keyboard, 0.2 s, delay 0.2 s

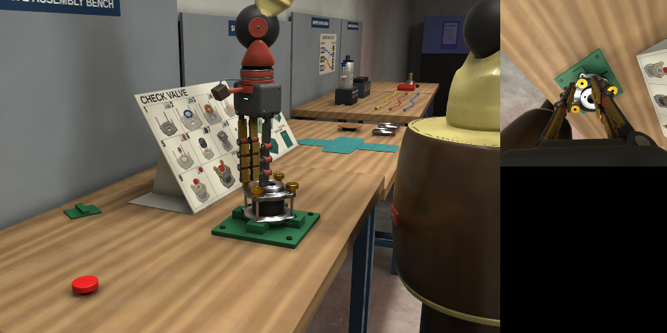R 12 260 917, 0 100 0, -58 0 81, 34. Base. Camera 390, 0 26 97, 100 0 0

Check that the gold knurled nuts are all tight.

> a4 w9 q20
